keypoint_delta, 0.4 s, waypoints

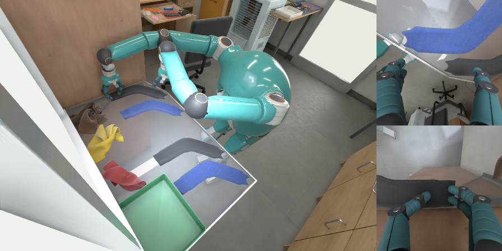R -321 715 747, -3 100 5, -76 0 -65, 34, tips 0 -26 145, 12 25 146, -12 25 146. L -34 638 732, 2 100 7, -95 0 30, 126, tips 0 75 145, 12 -74 147, -12 -74 147. Base. Camera 1574, 9 78 62, 99 -12 0

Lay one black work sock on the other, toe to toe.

R500501500503499503496499497t500500500i500500500m500500500 L492508510526501493476501509t500484501i500519501m500519501 B500500500
